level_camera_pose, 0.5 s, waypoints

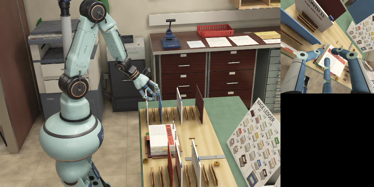R 34 829 1679, 63 77 -5, 19 -22 -96, 25, tips 0 -20 147, 18 11 146, -18 10 147. Base. Camera 1058, -2 44 90, 100 5 0
R509707670563577495519478404025t500500500i500500500m500500500 B500500500

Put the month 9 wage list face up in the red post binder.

R501705687526588538546523414025
